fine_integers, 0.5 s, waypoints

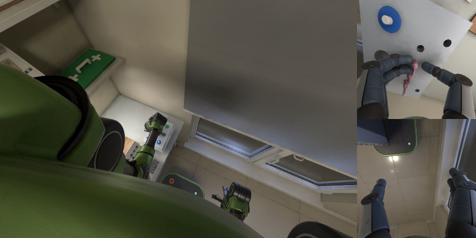R 152 -220 118, 11 0 -99, 99 0 11, 126, tips 0 -75 146, 12 74 147, -12 74 147. L 366 351 87, 2 -3 -100, -30 95 -4, 16, tips 0 18 130, 12 -15 130, -12 -15 130. Base. Head 25 62. Camera 89 27 1040, 43 20 -88, 42 -91 0
15201,-22006,11845,21615,21704,1169,12610,0,-7486,14559,1152,7366,14673,-1152,7366,14673,36639,35083,8685,-4769,30910,-576,1555,0,1778,12972,1152,-1497,13047,-1151,-1475,13028,0,0,0,4357,10816

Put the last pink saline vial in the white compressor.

15199,-21984,11854,21611,21700,1169,12610,0,-7483,14560,1151,7360,14675,-1151,7360,14675,35140,36923,17292,-4766,30914,-606,2252,0,2025,12983,1152,-1897,13047,-1151,-1875,13028,5,9,-3,4370,10817
